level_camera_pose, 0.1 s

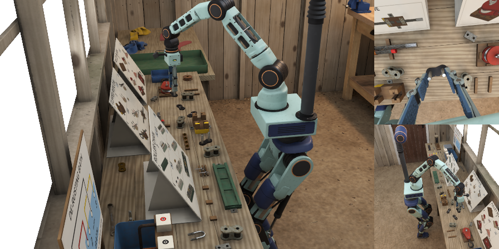R -100 869 2112, -1 100 0, -29 0 96, 48. Base. Camera 1007, -2 46 89, 100 3 0
R475717778499600500471500596048 B500500500

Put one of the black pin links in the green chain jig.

R475717778499600500471500596039 B496529500
